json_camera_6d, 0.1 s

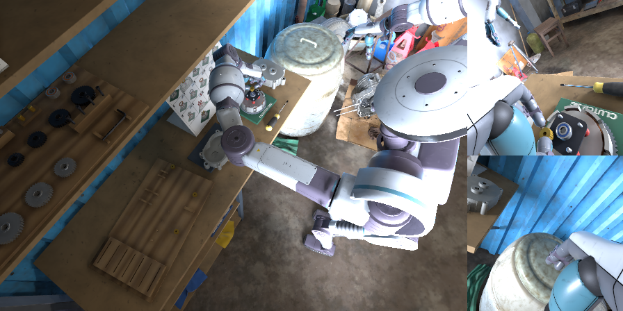R 613 -531 1369, 6 43 90, -68 -64 35, 119, tips 21 -14 152, 30 130 154, 6 130 155. L 90 -336 1366, 4 45 89, -96 27 -9, 9, tips 25 -38 133, 26 -79 135, 9 -55 88. Base. Camera 1185, -5 -43 -90
{"right": {"position": [0.613, -0.531, 1.369], "rotation": [-0.729, 0.634, -0.260, -0.683, -0.641, 0.351], "gripper": 0.119, "thumb": [0.021, -0.014, 0.152], "index": [0.030, 0.130, 0.154], "middle": [0.006, 0.130, 0.155]}, "left": {"position": [0.090, -0.336, 1.366], "rotation": [0.283, 0.852, -0.439, -0.958, 0.271, -0.093], "gripper": 0.009, "thumb": [0.025, -0.038, 0.133], "index": [0.026, -0.079, 0.135], "middle": [0.009, -0.055, 0.088]}, "base": [0.000, 0.000, 0.000]}

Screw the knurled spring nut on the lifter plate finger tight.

{"right": {"position": [0.613, -0.531, 1.368], "rotation": [-0.729, 0.634, -0.258, -0.683, -0.641, 0.351], "gripper": 0.119, "thumb": [0.021, -0.014, 0.152], "index": [0.030, 0.130, 0.154], "middle": [0.006, 0.130, 0.155]}, "left": {"position": [0.090, -0.335, 1.364], "rotation": [0.656, 0.666, -0.354, -0.753, 0.612, -0.243], "gripper": 0.009, "thumb": [0.026, -0.038, 0.133], "index": [0.026, -0.079, 0.135], "middle": [0.009, -0.054, 0.093]}, "base": [0.000, 0.000, 0.000]}
